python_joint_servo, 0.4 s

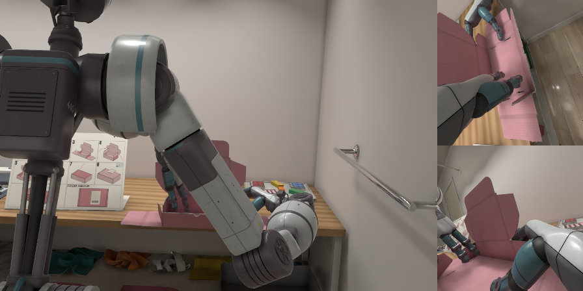R joints 18 33 22 88 112 -76 -32, 562 -424 831, 2 86 -51, 90 21 39, 89, tips 34 4 153, 30 113 154, 6 113 154. L joints 109 7 -105 111 64 -86 38, 492 -146 888, 4 61 -79, -45 72 53, 59, tips 89 -108 107, 48 -180 115, 9 -194 121. Torso joints 475. Base. Camera -930 -379 1329, 98 1 -17, 2 -100 3
right.servo_j([0.308, 0.574, 0.376, 1.528, 1.948, -1.328, -0.565])
right.gripper.move(0.089)
right.move_thumb(0.034, 0.004, 0.153)
right.move_index(0.030, 0.113, 0.154)
right.move_middle(0.006, 0.113, 0.154)
left.servo_j([1.899, 0.115, -1.824, 1.943, 1.116, -1.505, 0.668])
left.gripper.move(0.059)
left.move_thumb(0.089, -0.108, 0.107)
left.move_index(0.048, -0.180, 0.115)
left.move_middle(0.009, -0.194, 0.121)
torso.move(0.475)
base.move(0.000, 0.000, 0.000)

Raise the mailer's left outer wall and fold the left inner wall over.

right.servo_j([0.309, 0.545, 0.382, 1.513, 1.951, -1.321, -0.618])
right.gripper.move(0.092)
right.move_thumb(0.000, 0.000, 0.150)
right.move_index(0.030, 0.111, 0.154)
left.servo_j([1.916, 0.397, -1.786, 2.178, 1.026, -1.307, 0.548])
left.gripper.move(0.058)
left.move_middle(0.008, -0.194, 0.121)
